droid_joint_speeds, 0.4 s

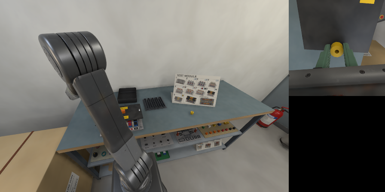R joints -39 27 95 0 58 120, 435 218 158, 0 0 -100, -99 -16 0, 26. Torso joints 530. Base. Head -11 38. Camera -84 -15 684, 77 -15 -62, -19 -98 0

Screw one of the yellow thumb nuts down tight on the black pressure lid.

[0.00, 0.00, -0.01, 0.01, 0.00, 1.77, 0.63, 0.000, 0.000, 0.000, 0.000, 0.00, 0.00]
